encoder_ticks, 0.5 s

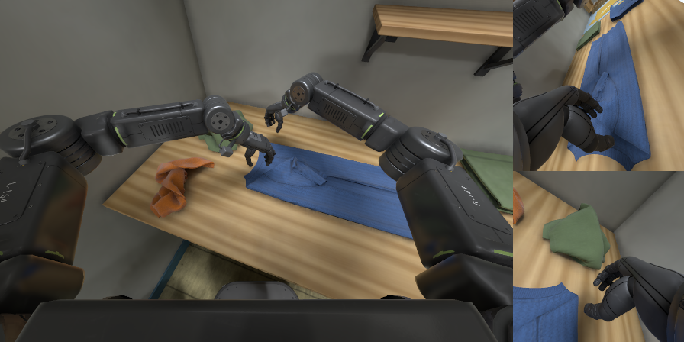R joints 79 25 -76 71 75 -59 4, 654 -64 112, 0 0 -100, 76 64 0, 30, tips 13 18 105, 18 61 105, 4 61 105, -10 61 102, -23 63 92. L joints 88 33 -92 103 94 -51 -12, 477 -9 113, 0 0 -100, -18 98 0, 40, tips 12 -14 105, 18 -66 105, 3 -66 105, -10 -66 102, -23 -68 92. Torso joints 657. Base. Head 0 52. Camera 130 0 519, 61 0 -79, 0 -100 0
2949,2338,1183,2855,2904,1381,2096,30,13,18,105,18,61,105,4,61,105,-10,61,102,-23,63,92,3046,2424,1004,3224,3123,1467,1913,40,12,-14,105,18,-66,105,3,-66,105,-10,-66,102,-23,-68,92,657,0,0,2048,2048,2640

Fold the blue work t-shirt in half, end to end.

2925,2340,1176,2863,2886,1403,2103,40,12,13,105,18,66,105,3,65,106,-10,66,102,-23,68,92,3022,2431,991,3231,3097,1488,1913,39,12,-13,105,18,-66,105,3,-66,105,-10,-66,102,-23,-68,92,656,0,0,2048,2047,2640
